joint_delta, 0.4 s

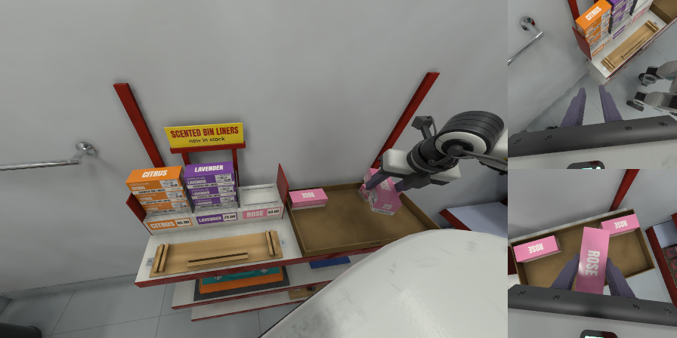R joints 91 126 -88 137 -109 80 60, 253 -547 186, 27 -31 -91, -74 -67 1, 53. L joints 81 66 -44 103 -77 103 -15, 451 300 354, 24 -35 -91, -83 -56 0, 30. Torso joints 388. Base. Head -30 41. Camera 143 -42 565, 65 -37 -66, -50 -87 0

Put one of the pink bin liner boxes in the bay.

R535426538497635468179495 L496502500502500496499500 T503 B500500500 E501500
